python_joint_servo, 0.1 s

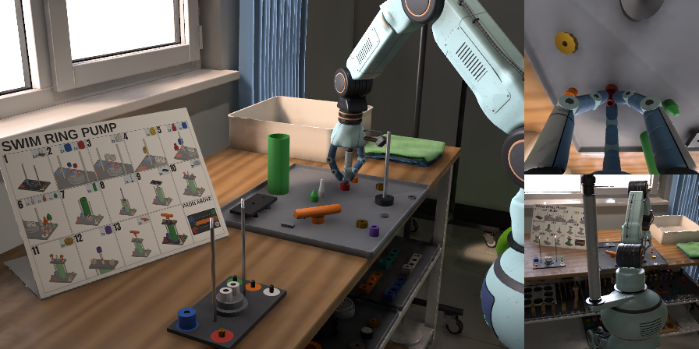R joints 41 31 96 11 43 -94, 388 -351 43, 4 -3 -100, 70 71 0, 9, tips 0 -14 145, 9 5 145, -11 7 145. Torso joints 144. Base. Camera 119 1156 565, 30 -90 -32, -95 -31 0
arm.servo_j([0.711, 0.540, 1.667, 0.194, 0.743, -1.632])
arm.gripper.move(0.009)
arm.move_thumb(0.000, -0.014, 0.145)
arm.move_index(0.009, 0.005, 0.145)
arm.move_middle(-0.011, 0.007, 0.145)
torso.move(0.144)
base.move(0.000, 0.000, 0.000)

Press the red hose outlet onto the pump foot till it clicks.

arm.servo_j([0.702, 0.494, 1.663, 0.181, 0.791, -1.608])
arm.gripper.move(0.000)
arm.move_thumb(0.000, -0.007, 0.143)
arm.move_index(0.000, 0.000, 0.140)
arm.move_middle(-0.002, 0.001, 0.140)
